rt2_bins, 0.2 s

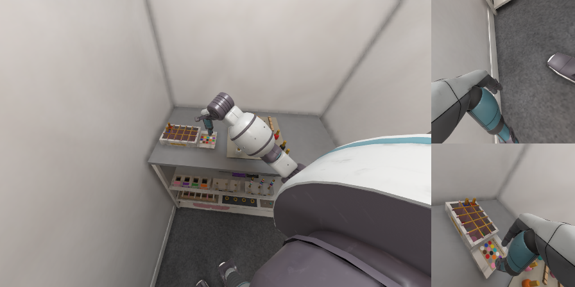R 621 -312 995, 1 0 -100, 98 -21 1, 19, tips 22 31 153, 23 85 155, 8 55 93. L 78 366 272, -48 25 -84, -86 9 51, 119, tips 22 14 152, 30 -130 154, 6 -130 154. Base. Head -32 49. Camera 103 -41 1540, 56 -35 -75, -52 -85 0

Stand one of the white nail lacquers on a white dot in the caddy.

0 100 104 125 128 129 118 215 128 128 128 128 128 128 128 128 128 128 128 128 128 128 128 0 128 128 128 128 128 128 128 128 128 128 128 128 128 128
